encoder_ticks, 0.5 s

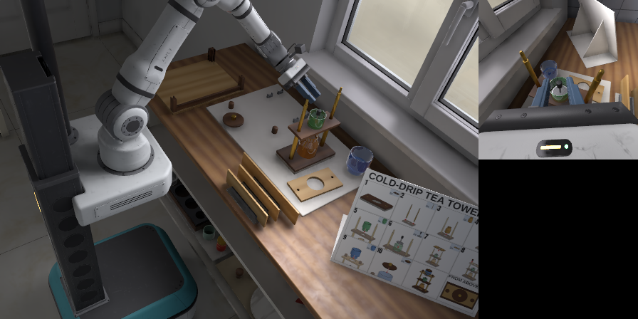R joints -6 32 107 -82 56 -49, 657 -117 1025, 37 -78 -50, -90 -43 0, 29. Torso joints 501. Base. Camera -242 -906 1884, 44 54 -71, 84 -53 11
1976,2413,3262,1115,2682,1490,29,501,0,0,2048

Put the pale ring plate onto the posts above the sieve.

1966,2392,3269,1131,2685,1472,29,501,0,0,2048
